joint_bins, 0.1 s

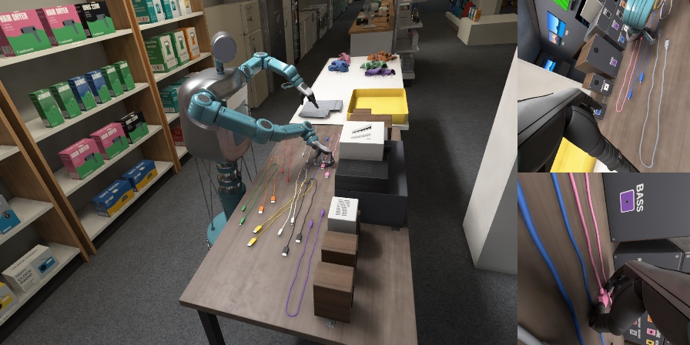R joints 66 -12 -87 46 10 -87 53, 573 -38 1, 2 -63 -78, 100 3 0, 12, tips 17 27 106, 18 65 107, 6 43 74. L joints 39 94 -40 131 61 -49 18, 426 379 180, 13 24 -96, -89 45 0, 72, tips 15 12 123, 16 -106 124, 6 -44 74. Torso joints 300. Base. Camera 803 -1366 830, -35 78 -52, 94 33 -12

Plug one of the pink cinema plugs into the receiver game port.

128 128 128 128 128 128 128 20 128 128 128 128 127 128 128 128 128 128 128 128 128 128 128 128 191 128 128 128 128 128 128 128 128 128 128 128 128 128
